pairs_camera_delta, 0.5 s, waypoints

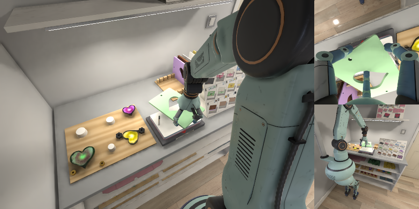R 131 63 688, -1 69 73, -93 -27 25, 83, tips 0 -44 146, 45 26 147, -46 26 147. Base. Head -27 46. Camera 1561, 0 -69 -72

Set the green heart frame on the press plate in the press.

position x=+34 y=-40 z=+38 rotation rx=+1.0 ry=-21.7 rz=-22.8 grip=-15 thumb thumb_x=+0 thumb_y=+28 thumb_z=-8 index index_x=-38 index_y=-19 index_z=-11 middle middle_x=+38 middle_y=-22 middle_z=-12 | base forward=+0 left=+0 turn_left=+0.0 | head pan=+0.0 tilt=+0.1
